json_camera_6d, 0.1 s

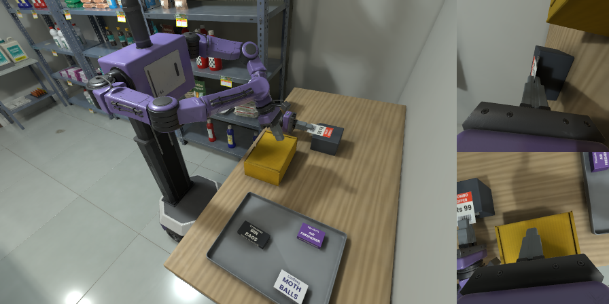R 202 -58 892, 46 78 42, -51 62 -60, 0. L 374 -112 1043, 86 30 -40, 7 72 69, 0. Base. Camera 739, -10 -73 -68
{"right": {"position": [0.202, -0.058, 0.892], "rotation": [0.726, -0.062, -0.685, -0.509, 0.621, -0.596], "gripper": 0.000}, "left": {"position": [0.374, -0.112, 1.043], "rotation": [-0.499, 0.628, -0.598, 0.074, 0.718, 0.692], "gripper": 0.000}, "base": [0.000, 0.000, 0.000]}

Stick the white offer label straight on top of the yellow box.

{"right": {"position": [0.202, -0.058, 0.892], "rotation": [0.726, -0.063, -0.685, -0.509, 0.621, -0.596], "gripper": 0.001}, "left": {"position": [0.374, -0.112, 1.044], "rotation": [-0.498, 0.629, -0.596, 0.072, 0.716, 0.695], "gripper": 0.004}, "base": [0.000, 0.000, 0.000]}
